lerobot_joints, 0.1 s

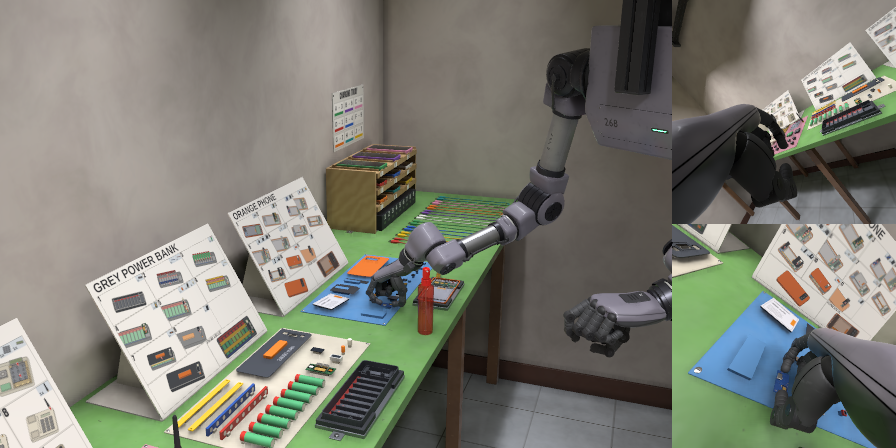R joints -7 16 82 -20 -58 71, 395 -466 4, 0 0 -100, 53 -85 0, 13, tips 15 26 108, 22 64 109, 5 44 70, -11 40 62, -27 38 56. L joints -21 15 129 36 -42 -22, 428 230 203, 45 -21 -87, -79 36 -50, 10, tips 16 -29 108, 22 -64 110, 5 -43 74, -11 -40 66, -27 -37 59. Torso joints 682. Base. Camera 1262 996 758, -42 -86 -30, -89 45 -2
{"right_j1.pos": -7.1, "right_j2.pos": 15.5, "right_j3.pos": 82.3, "right_j4.pos": -19.8, "right_j5.pos": -58.3, "right_j6.pos": 70.6, "right_grip.pos": 14, "right_thumb_x.pos": 15.1, "right_thumb_y.pos": 25.7, "right_thumb_z.pos": 108.0, "right_index_x.pos": 22.5, "right_index_y.pos": 64.4, "right_index_z.pos": 109.0, "right_middle_x.pos": 5.0, "right_middle_y.pos": 43.6, "right_middle_z.pos": 70.0, "right_ring_x.pos": -11.4, "right_ring_y.pos": 40.4, "right_ring_z.pos": 62.1, "right_little_x.pos": -27.2, "right_little_y.pos": 37.8, "right_little_z.pos": 56.0, "left_j1.pos": -21.4, "left_j2.pos": 14.9, "left_j3.pos": 129.2, "left_j4.pos": 35.6, "left_j5.pos": -42.2, "left_j6.pos": -21.9, "left_grip.pos": 11, "left_thumb_x.pos": 15.5, "left_thumb_y.pos": -28.6, "left_thumb_z.pos": 108.2, "left_index_x.pos": 22.5, "left_index_y.pos": -64.4, "left_index_z.pos": 109.7, "left_middle_x.pos": 5.0, "left_middle_y.pos": -43.5, "left_middle_z.pos": 74.3, "left_ring_x.pos": -11.3, "left_ring_y.pos": -40.3, "left_ring_z.pos": 65.5, "left_little_x.pos": -27.0, "left_little_y.pos": -37.4, "left_little_z.pos": 59.3, "t1.pos": 682.5, "forward.pos": 0.0, "left.pos": 0.0, "turn_left.pos": 0.0}

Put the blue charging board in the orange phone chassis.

{"right_j1.pos": -7.3, "right_j2.pos": 15.8, "right_j3.pos": 83.5, "right_j4.pos": -19.4, "right_j5.pos": -59.2, "right_j6.pos": 70.2, "right_grip.pos": 10, "right_thumb_x.pos": 15.5, "right_thumb_y.pos": 27.6, "right_thumb_z.pos": 107.0, "right_index_x.pos": 22.5, "right_index_y.pos": 60.4, "right_index_z.pos": 107.9, "right_middle_x.pos": 5.0, "right_middle_y.pos": 43.6, "right_middle_z.pos": 67.0, "right_ring_x.pos": -11.4, "right_ring_y.pos": 41.4, "right_ring_z.pos": 59.1, "right_little_x.pos": -27.1, "right_little_y.pos": 38.8, "right_little_z.pos": 54.0, "left_j1.pos": -21.4, "left_j2.pos": 14.8, "left_j3.pos": 129.2, "left_j4.pos": 35.6, "left_j5.pos": -42.2, "left_j6.pos": -21.9, "left_grip.pos": 11, "left_thumb_x.pos": 15.4, "left_thumb_y.pos": -27.9, "left_thumb_z.pos": 108.4, "left_index_x.pos": 22.7, "left_index_y.pos": -64.5, "left_index_z.pos": 109.7, "left_middle_x.pos": 5.0, "left_middle_y.pos": -43.5, "left_middle_z.pos": 74.4, "left_ring_x.pos": -11.5, "left_ring_y.pos": -40.3, "left_ring_z.pos": 65.2, "left_little_x.pos": -27.5, "left_little_y.pos": -38.2, "left_little_z.pos": 58.9, "t1.pos": 682.4, "forward.pos": 0.1, "left.pos": -0.1, "turn_left.pos": 0.0}
